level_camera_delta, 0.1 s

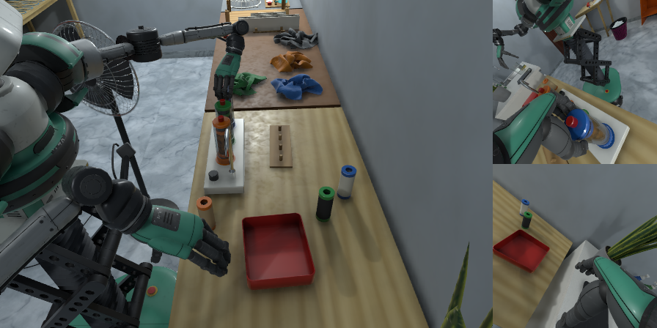R -121 503 332, 0 100 0, 100 0 0, 96, tips 15 -12 123, 21 106 124, 4 106 125, -13 107 122, -28 104 102. L -105 620 1098, 0 100 -1, 45 1 89, 55, tips 15 -12 124, 21 -82 126, 4 -81 125, -12 -81 122, -28 -82 109. Base. Camera 806, -3 66 75, 100 4 0

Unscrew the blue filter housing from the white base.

R499500500t500500500 L498500501502504501481t502464491i499520497m500508499r500504500l500503500 B500500500
